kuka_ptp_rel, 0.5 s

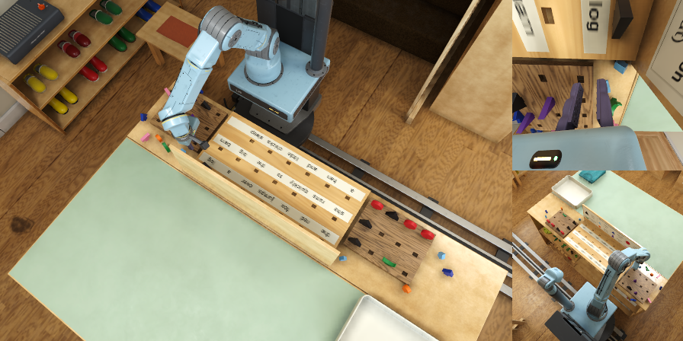R joints -13 32 -21 110 11 51 39, 533 -1 60, 0 10 -99, 97 24 2, 22. Torso joints 390. Base. Camera 867 611 1342, -28 -26 -93, -56 83 -6

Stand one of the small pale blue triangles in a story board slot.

PTP_REL {A1 7.32, A2 5.53, A3 3.16, A4 -7.33, A5 -2.03, A6 6.21, A7 -11.06}
